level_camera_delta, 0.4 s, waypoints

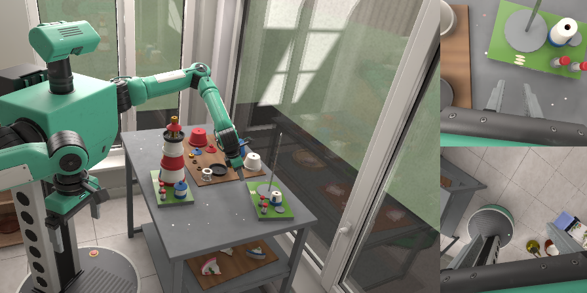R -267 588 584, 0 100 0, -37 0 -93, 110. L 182 837 1225, 38 92 8, 21 0 -98, 30. Base. Camera 945, 5 50 87, 99 -11 0

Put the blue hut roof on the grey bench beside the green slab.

R500500500500500500500 L419511622501506495500 B500500500
